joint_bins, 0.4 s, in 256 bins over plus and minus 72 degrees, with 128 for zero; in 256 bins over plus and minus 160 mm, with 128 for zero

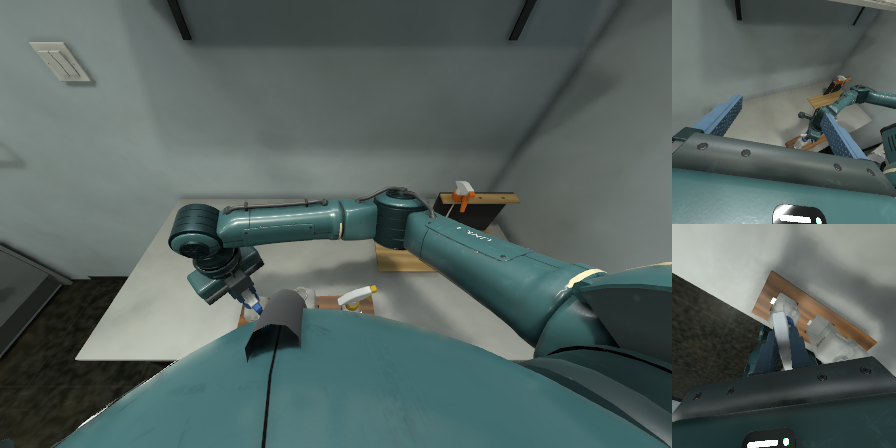R joints 65 -9 -84 86 64 -97 57, 336 136 201, 0 0 -100, 57 -82 0, 16. L joints 29 67 41 107 -66 101 -12, 343 399 619, 65 -63 -42, -70 -71 -1, 110. Torso joints 492. Base. Head -11 50. Camera 105 -14 656, 64 -13 -76, -19 -98 0

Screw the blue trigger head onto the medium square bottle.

121 127 135 128 120 122 208 2 128 127 128 128 128 128 128 255 129 128 128 128 128 128
